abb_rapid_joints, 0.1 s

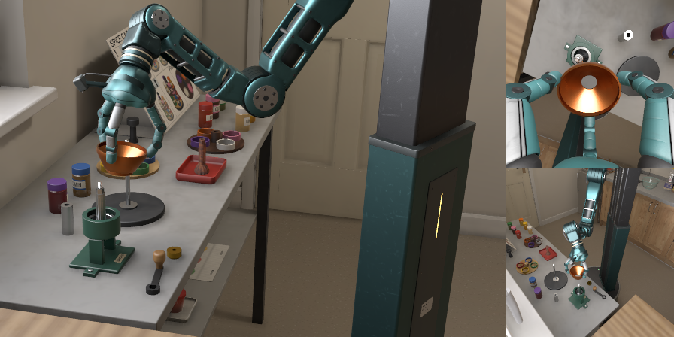R joints -58 27 104 35 -98 134, 276 435 219, 6 13 -99, 46 -88 -9, 90, tips 0 -54 152, 46 27 152, -45 26 152. Torso joints 751. Base. Camera -842 1385 774, 60 -71 -38, -76 -65 4
MoveAbsJ [-58.0,26.6,104.5,34.6,-97.7,133.7], vmax, fine, tool0;
g_MoveTo 89.7;
Set_thumb [0.0,-54.4,152.4];
Set_index [45.9,26.5,152.4];
Set_middle [-45.1,26.0,152.3];
Set_torso [751.4];
Set_base [0.0,0.0,0.0];

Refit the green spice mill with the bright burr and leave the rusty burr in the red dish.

MoveAbsJ [-59.6,35.7,89.3,36.3,-99.5,129.5], vmax, fine, tool0;
g_MoveTo 74.5;
Set_thumb [0.0,-45.5,151.7];
Set_index [25.9,17.5,149.4];
Set_middle [-25.1,17.0,149.3];
